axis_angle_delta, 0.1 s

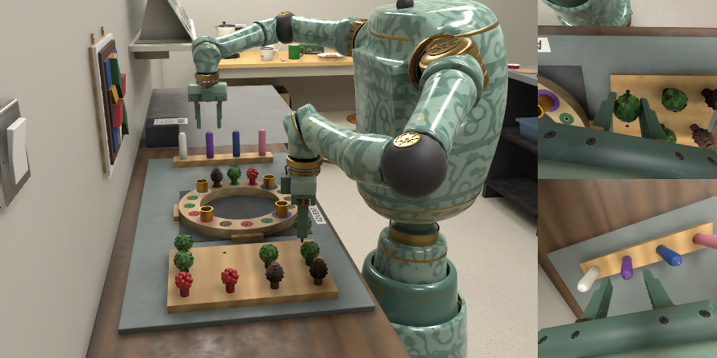R 502 -374 137, 0 0 -100, -100 8 0, 48. L 346 216 73, 0 0 -100, 22 98 0, 34. Base. Camera 564 1165 557, -14 -92 -36, -99 16 0

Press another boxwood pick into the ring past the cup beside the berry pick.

right position: 0.0 0.0 0.0
left position: -0.1 -2.5 3.1; rotation: 0.47 0.88 0.06 0.2; gripper: 0.0
base: 0.0 0.0 0.0
